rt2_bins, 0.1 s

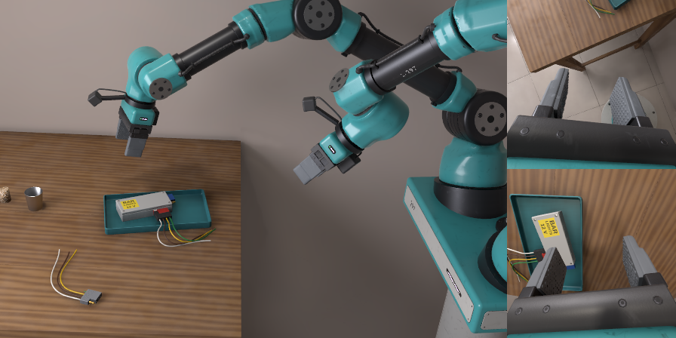R 837 -250 142, 26 7 -96, 29 -96 1, 72. L 472 47 243, 59 -21 -78, -57 -79 -22, 54. Camera 769 1246 984, -13 -84 -52, -99 12 6

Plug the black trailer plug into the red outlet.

1 128 128 128 128 128 128 59 128 128 128 128 128 128 109
